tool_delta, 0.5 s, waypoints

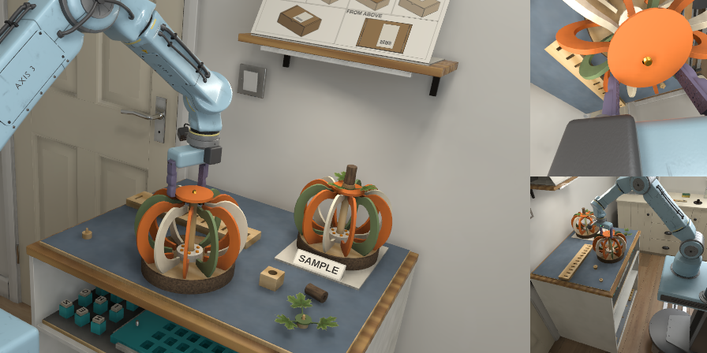R -92 413 1045, 0 100 0, -68 0 -73, 69. Base. Camera 610, 4 34 94, 99 -12 0

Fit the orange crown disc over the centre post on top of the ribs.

R500500512500500500492 B500500500
